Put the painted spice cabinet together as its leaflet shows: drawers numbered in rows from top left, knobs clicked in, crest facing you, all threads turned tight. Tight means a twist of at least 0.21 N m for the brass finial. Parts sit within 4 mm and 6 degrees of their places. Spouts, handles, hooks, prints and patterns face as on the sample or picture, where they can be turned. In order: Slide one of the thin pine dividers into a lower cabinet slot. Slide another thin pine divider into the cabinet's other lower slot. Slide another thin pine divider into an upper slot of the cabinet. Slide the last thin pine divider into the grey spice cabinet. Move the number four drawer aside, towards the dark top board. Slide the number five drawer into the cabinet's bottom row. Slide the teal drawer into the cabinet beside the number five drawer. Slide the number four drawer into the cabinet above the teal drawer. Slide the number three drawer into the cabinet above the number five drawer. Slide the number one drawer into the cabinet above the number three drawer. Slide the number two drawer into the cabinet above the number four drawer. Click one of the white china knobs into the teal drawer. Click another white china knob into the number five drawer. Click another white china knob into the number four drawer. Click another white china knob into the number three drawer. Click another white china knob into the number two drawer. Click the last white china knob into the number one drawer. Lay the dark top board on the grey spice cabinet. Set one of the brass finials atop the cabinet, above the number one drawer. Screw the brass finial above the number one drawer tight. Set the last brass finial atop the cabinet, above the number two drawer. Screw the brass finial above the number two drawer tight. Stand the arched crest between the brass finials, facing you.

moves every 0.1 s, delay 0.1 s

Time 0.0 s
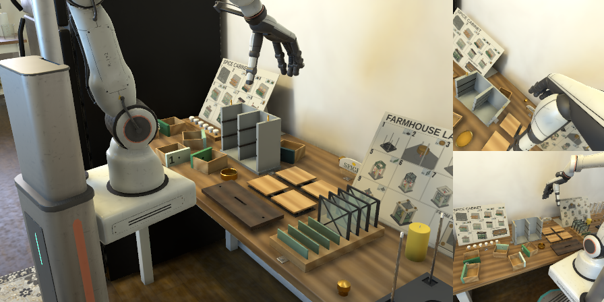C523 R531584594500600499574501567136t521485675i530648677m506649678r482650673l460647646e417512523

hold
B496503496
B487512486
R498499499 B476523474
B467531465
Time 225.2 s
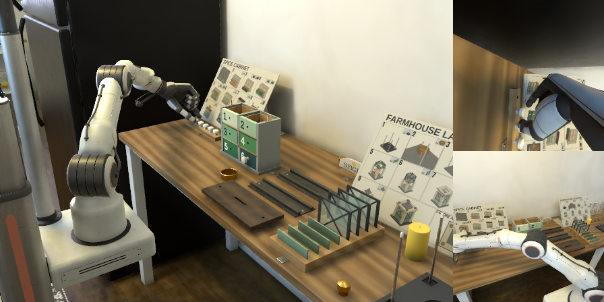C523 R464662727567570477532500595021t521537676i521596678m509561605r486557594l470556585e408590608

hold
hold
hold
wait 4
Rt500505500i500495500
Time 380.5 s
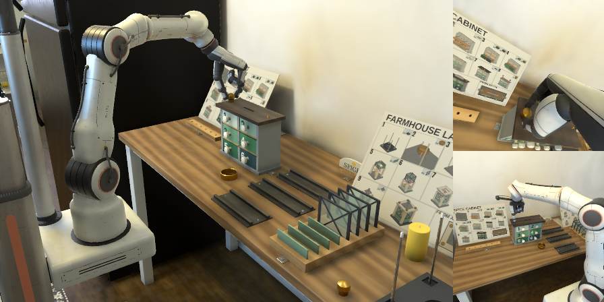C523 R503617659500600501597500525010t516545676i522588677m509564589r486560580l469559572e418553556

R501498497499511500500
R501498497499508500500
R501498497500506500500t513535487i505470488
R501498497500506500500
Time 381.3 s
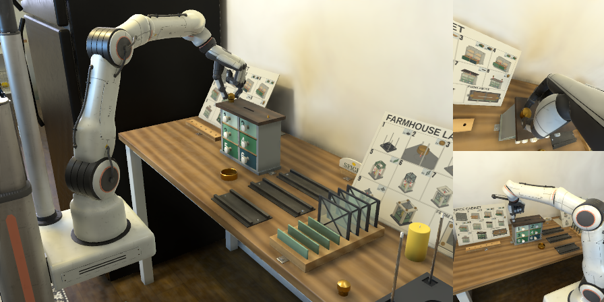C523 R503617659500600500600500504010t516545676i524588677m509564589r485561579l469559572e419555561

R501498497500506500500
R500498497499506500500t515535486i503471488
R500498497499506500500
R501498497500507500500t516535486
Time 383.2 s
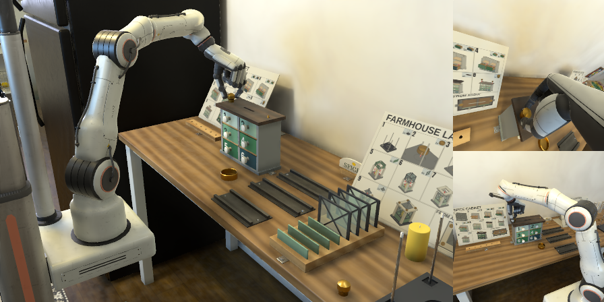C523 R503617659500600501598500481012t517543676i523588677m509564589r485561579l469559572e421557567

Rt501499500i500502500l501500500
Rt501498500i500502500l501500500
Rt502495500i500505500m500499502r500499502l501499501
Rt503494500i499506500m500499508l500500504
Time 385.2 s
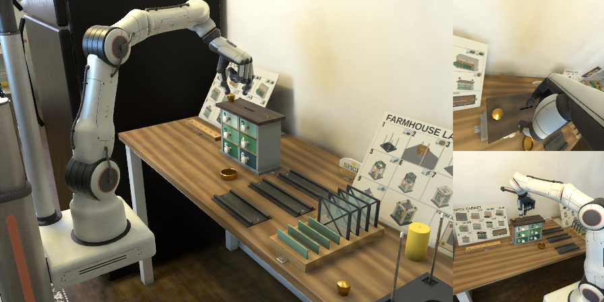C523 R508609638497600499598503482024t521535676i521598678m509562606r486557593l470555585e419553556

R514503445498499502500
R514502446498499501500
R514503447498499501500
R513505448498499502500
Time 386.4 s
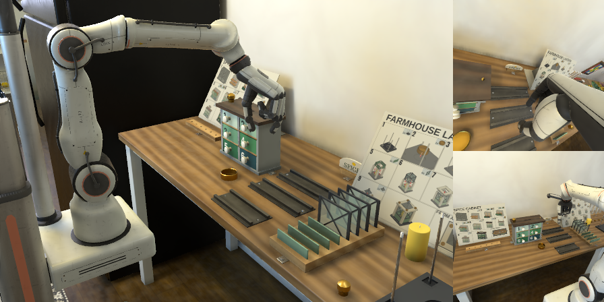C523 R526620569491600497599508490024t521535676i521598678m509562606r486557593l470555585e402549532

R514516450500498498500
R514516450500498498500
R514516449500498498500
R514516450500498498500
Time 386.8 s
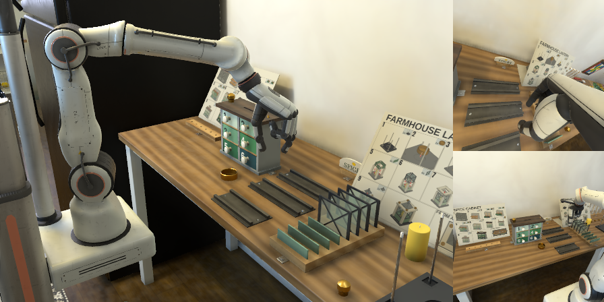C523 R532627547493600498600507494024t521535676i521598678m509562606r486557593l470555585e401549532

R514516450
R514516449500498499500
R514516449500498498500
R514516449500498498500
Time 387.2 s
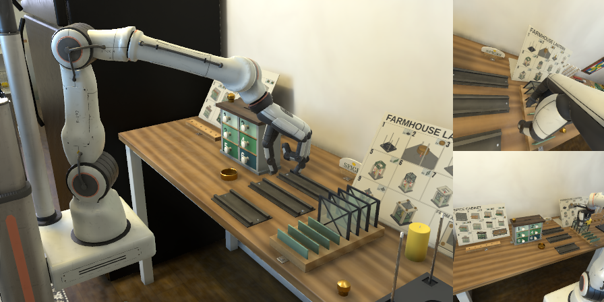C523 R538634525494600499600506497024t521535676i521598678m509562606r486557593l470555585e406549533

R514516450500498498500
R514517450500498499500
R514516450500498499500
R514516449500498498500
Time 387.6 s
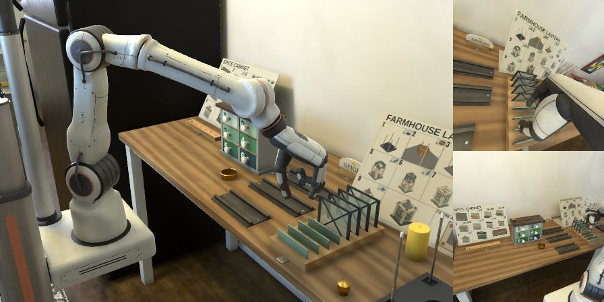C523 R543640506496600500600504501024t521535676i521598678m509562606r486557593l470555585e417550529

R514516449
R514516451500499498500
R514516452
R514516450499499499500
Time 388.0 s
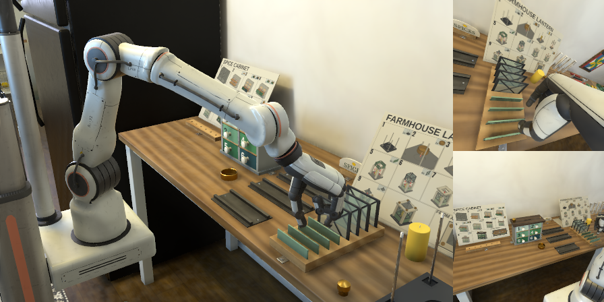C523 R550648484498600501600502504024t521535676i521598678m509562606r486557593l470555585e429553521

R515515451
R515515452499500498500
R516515451
R514514455499501498500
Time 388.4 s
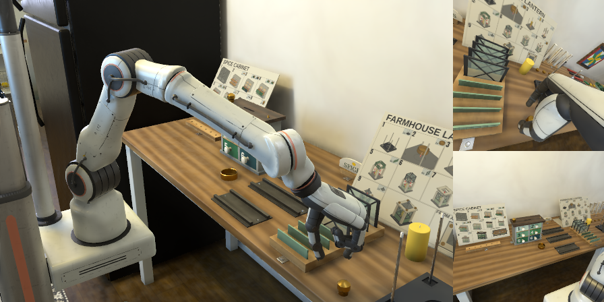C523 R557656459499600501600501505024t521535676i521598678m509562606r486557593l470555585e441561509

R509508472
R503502491
hold
hold
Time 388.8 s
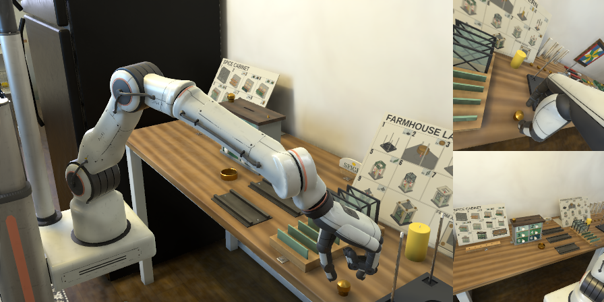C523 R560659449500600501600500504024t521535676i521598678m509562606r486557593l470555585e447567501

hold
hold
R499498502
R499498504
R499499504
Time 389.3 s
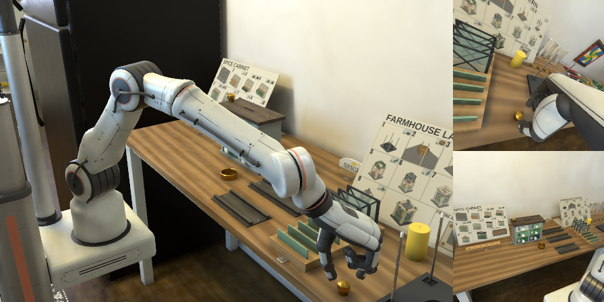C523 R560659449500600500600500504024t521535676i521598678m509562606r486557593l470555585e447566502

hold
hold
hold
R499498501
hold
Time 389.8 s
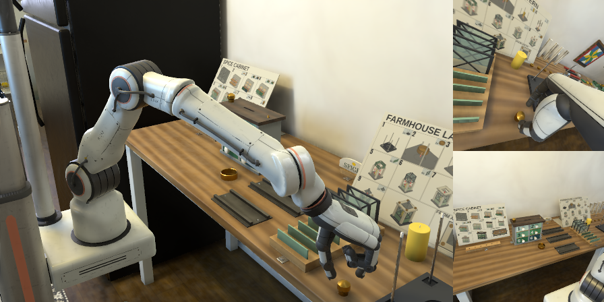C523 R560659450500600500600500504024t521535676i521598678m509562606r486557593l470555585e447566502

R498498501
hold
hold
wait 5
R499504500500507500500
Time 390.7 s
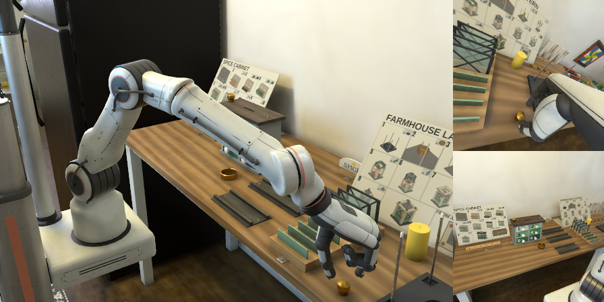C523 R560659450500600500600500504024t521535676i521598678m509562606r486557593l470555585e447566502

R499508500500514500500
R500511501500514500500
R500511501499509500500
R499512501499505500500
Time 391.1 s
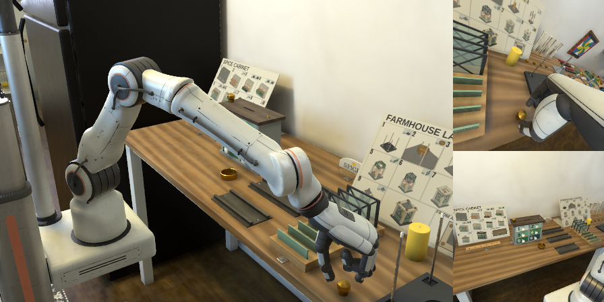C523 R560662450500600501599500489024t521535676i521598678m509562606r486557593l470555585e446565504

R499510501
R499506501
R499502501
hold
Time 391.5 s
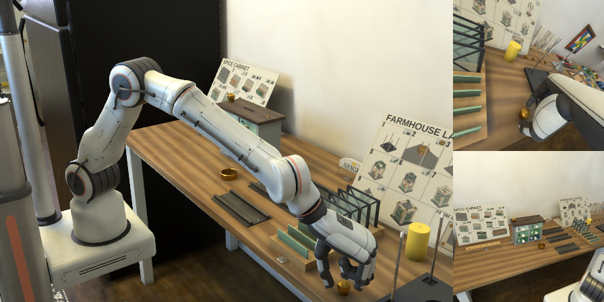C523 R560666450500600500599500484024t521535676i521598678m509562606r486557593l470555585e447565504

hold
Rt500503500i500496500
Rt500508500i500490500
Rt500501500i500497499
Rt501506499i501494498m500500499r499500499l500500499
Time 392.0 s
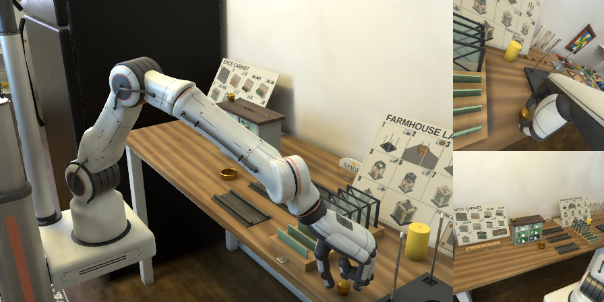C523 R560667450500600500599500485018t521538677i521594679m509561605r486557593l470555585e447565504

Rt501511498i501489497m500500496r499500496l500500496
Rt501518496i502484496m500499495r500500496l501500496
Rm500500495r500500496l501501496
Ri502486496m500500495r500501496l501501496
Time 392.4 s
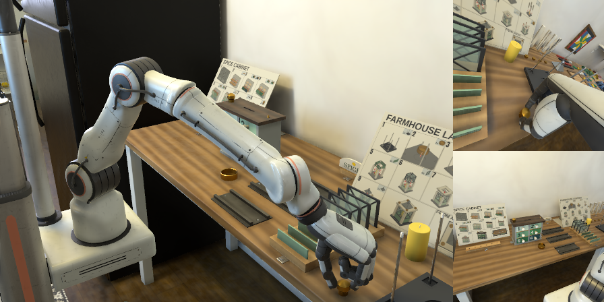C523 R560667450500600500599500485011t522543676i522589677m509562603r486557591l470556582e447565504

Rm500500495r500501496
Rm500500496r500501496l501501497
Rm500500496r500501496l500501497
Rm500500496r500501496l500501497
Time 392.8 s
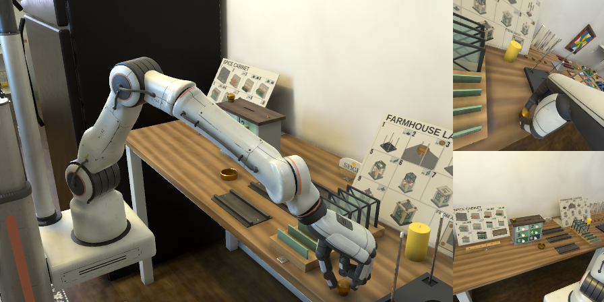C523 R560667450500600500599500485010t521543676i522589677m510561596r486557585l470557577e447565504

Rm500500496l500501497
R499497500m500501497r499502498l500501497
R500486500
R499475503m499502498r499502498l500501499
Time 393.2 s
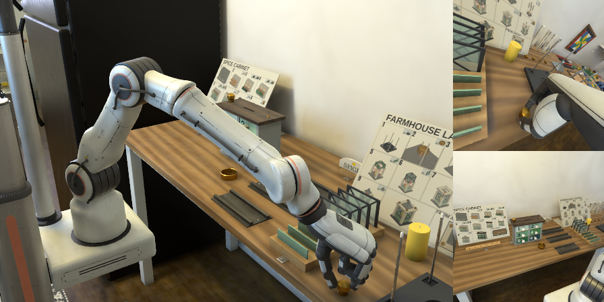C523 R560667450500600500599500485011t521543676i522589677m510562591r486559581l469559573e446565504

R497471517500498500500
R493475533500497500500
R492478544500497500500
R491481549500496500500
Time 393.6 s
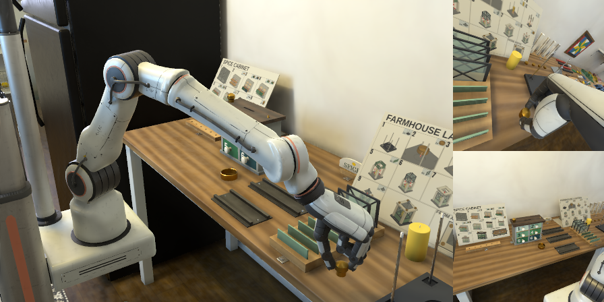C523 R559656457500600500599500487012t521543676i522589677m509564589r486560580l469560572e442561509

R490483552500495500500
R490482552501495501500
R490482553501496501500
R490483552501496501500
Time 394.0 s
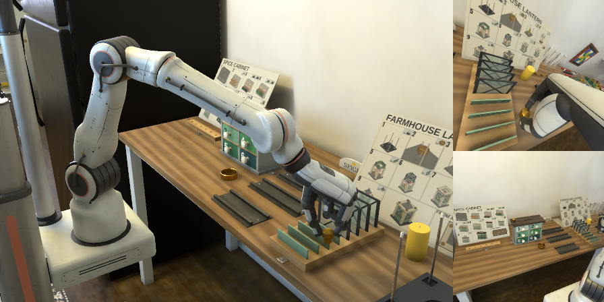C523 R555648479501600499600499493012t521543676i522589677m509564589r486560580l469560572e432554519

R490482552501495501500
R491482552501495500500
R491482551501496500500
R490482551501496501500
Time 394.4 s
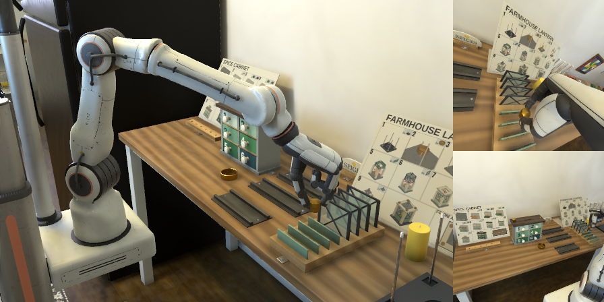C523 R552641501501600499600499499012t521543676i522589677m509564589r486560580l469560572e422551527

R491482551501495501500
R491483551501495500500
R491483551501496500500
R490482551501496501500
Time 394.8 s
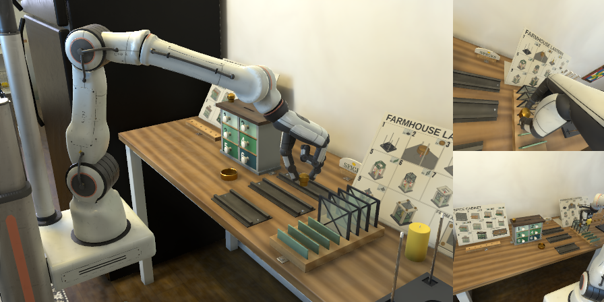C523 R548634520500600499600500505012t521543676i522589677m509564589r486560580l469560572e414549531

R491482552501495501500
R491482551501495500500
R491482551501496500500
R491482550501496500500
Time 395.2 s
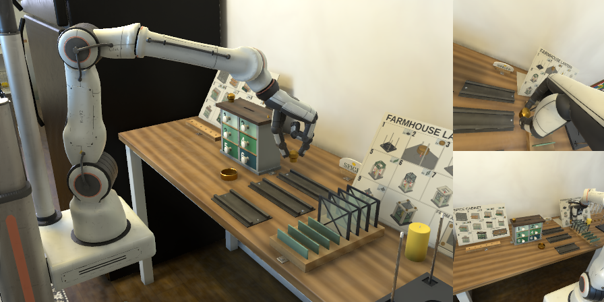C523 R544626546500600499599500512012t521543676i522589677m509564589r486560580l469560572e409549533

R491482551501495501500
R490483550502495501500
R491483551502496500500
R491483550501496500500
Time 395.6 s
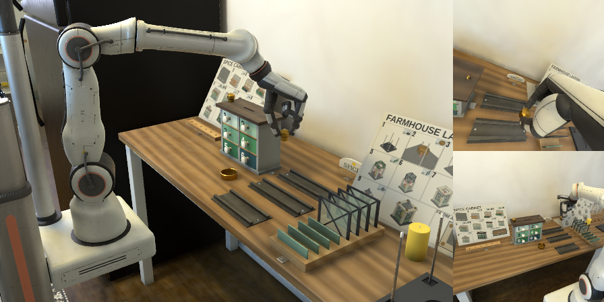C523 R541619565500600499599500517012t521543676i522589677m509564589r486560580l469560572e408549534

R491482550501495500500
R491482550501495500500
R491483549501496501500
R491484549501496501500
